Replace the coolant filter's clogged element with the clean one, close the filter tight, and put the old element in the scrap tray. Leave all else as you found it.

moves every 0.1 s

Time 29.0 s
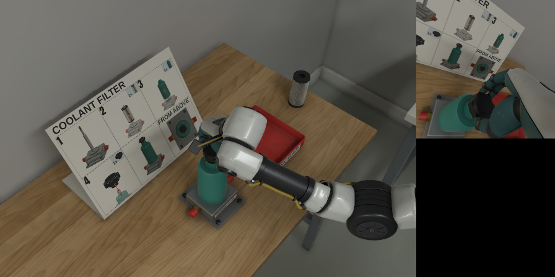C551 R508721415501600500447500585037t515522624i525574626m506573625r490540559l479540554e588704364

R501498497500441500500t503532489i496479494l500501498
R501498497500441500500t503531490m500482494l500501498
R501498496499441500500i497479495r500501499
R501498496499440500500t504530490l500501499
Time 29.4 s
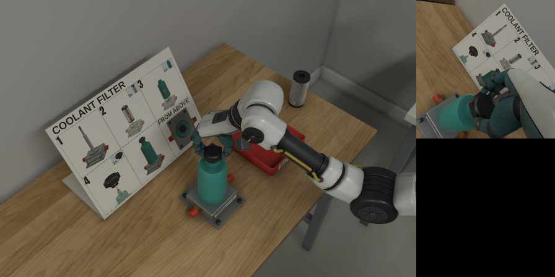C551 R508721415501600501402501519037t514522624i524574626m505573625r490541557l478541551e594706376

R501498496499441500500
R502498496499449501500t503521495i499487498m500489497
R502498496499470501500t501506499i500498499m500498499l500499500
R502498496499489501500t500499500i500502500m500502500
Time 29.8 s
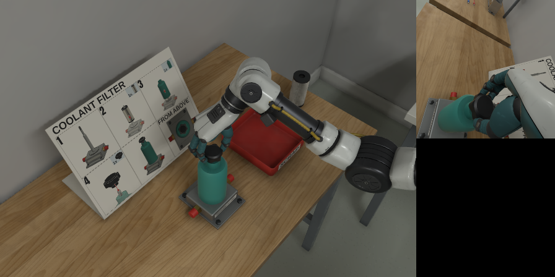C551 R508721415500600501411500455038t514520624i524574626m505573625r490541557l478542551e591695386

Rt500498500i500504500m500504500
Rt501494500i500507500m500507500r500499501l500500501
Rt502492500i500507500m501510500r500499504
Rt502494500i500504500m501505500l501499505
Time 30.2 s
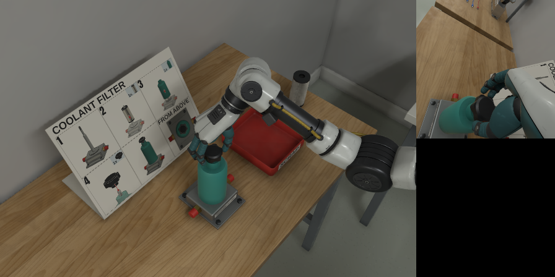C551 R508721414499600500412500453049t514515624i524579626m505579625r491541558l478541552e592695387

Rt501498500i500501500m501501500r500500506l501499503
Rt500501500l501498504
Rr500500504l501498503
hold
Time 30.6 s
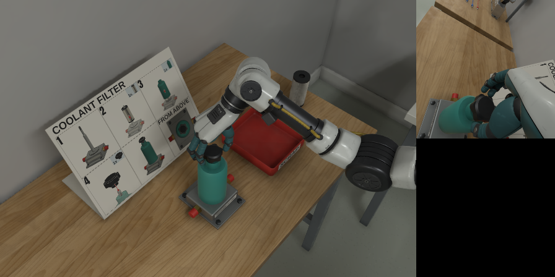C551 R508721415499600500412500453055t515512624i524582626m506582625r491540565l479538558e592695387

Rl500500502
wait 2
R490499502500503500500l500501501
R476500505500508500500
R470499504500510500500
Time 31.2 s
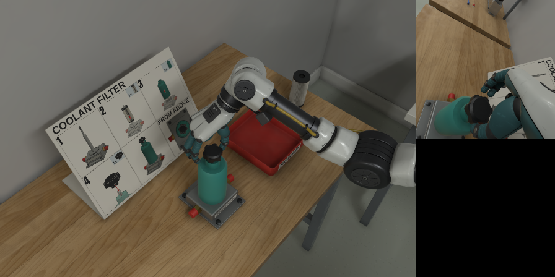C551 R504722416500600500410500457059t516508624i524582626m506582625r491540566l479539559e588690386

R473498498501511500500
R479498491501511500500t501510500
R485498483500511501500t504511501
R494498479500512501500t509512501
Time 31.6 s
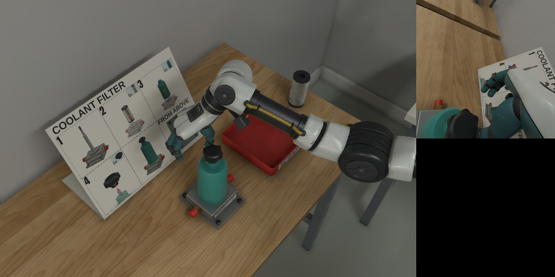C551 R495722416500600500404500472058t506509623i524582626m506582625r491540566l479539560e584682382

R504498477500512500500t513509501
R514500482500512500500t515502501
R521501490500512500500t512494501
R523501503500512500500t507490501
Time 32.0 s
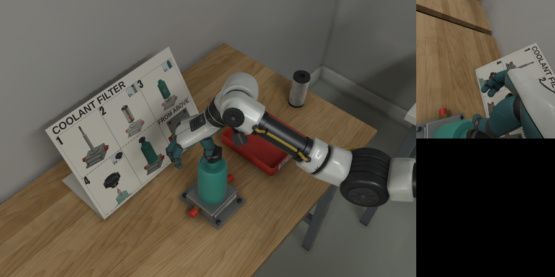C551 R497721409500600500401500487043t520524624i524582626m506582625r491540566l479539560e587696377

R521501512500512500500t502489501
R514500519500512500500t498490501
R507499523500511499500t495490500
R498498524501511499500t490494500
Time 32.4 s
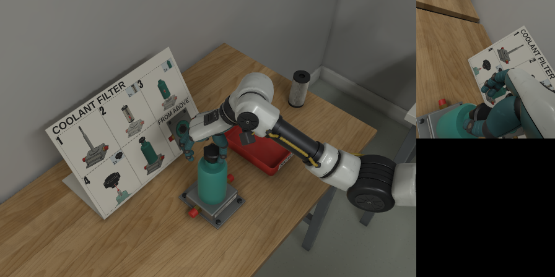C551 R503721415500600500400500504059t529508624i524582626m506582625r491540566l479539560e591701379

R490498522501511500500t488501500
R484498515501511501500t487509501
R479497505501511501500t490515500
R479497493500511501500t496516500
